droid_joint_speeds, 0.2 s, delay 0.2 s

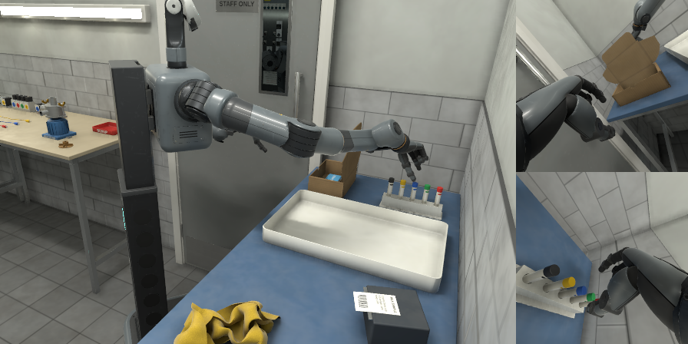R joints 55 58 -60 71 44 -31 10, 791 -359 150, 38 -33 -87, 86 47 20, 44, tips 17 5 124, 27 87 125, 6 44 75, -13 40 66. L joints -11 65 -36 134 -33 -26 79, 457 131 128, 51 -25 -82, -74 36 -57, 33, tips 17 -12 124, 27 -80 125, 6 -44 75, -13 -40 66. Torso joints 707. Base. Camera -192 -1266 639, 36 85 -38, 92 -38 2

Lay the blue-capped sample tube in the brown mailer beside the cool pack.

[-0.10, -0.11, 0.00, -0.13, -0.14, 0.12, 0.05, 0.72, 0.000, 0.025, 0.000, -0.004, -0.030, 0.000, 0.000, 0.000, 0.000, 0.000, 0.000, 0.000, 0.00, 0.00, 0.01, 0.00, 0.00, 0.01, 0.00, 0.66, 0.000, 0.000, 0.000, 0.000, 0.000, 0.000, 0.000, 0.000, 0.000, 0.000, 0.000, 0.000, 0.000, 0.000, 0.000, 0.00]
